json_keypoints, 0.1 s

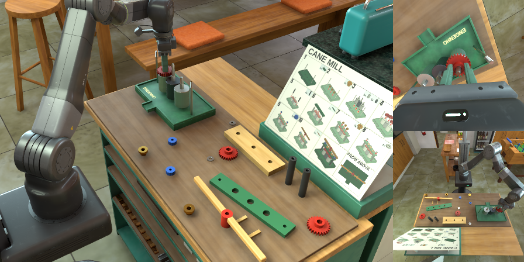R 611 330 143, 1 0 -100, 43 90 0, 27. Base. Camera -90 -961 1019, 43 65 -63, 84 -54 1
{"arm": {"points": [610.2, 330.7, 262.9, 600.8, 309.0, 142.9, 621.1, 351.8, 142.9]}, "base": [0.0, 0.0, 0.000]}

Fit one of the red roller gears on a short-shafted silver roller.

{"arm": {"points": [610.7, 330.8, 257.8, 607.2, 321.5, 137.8, 615.8, 339.5, 137.9]}, "base": [0.0, 0.1, 0.000]}
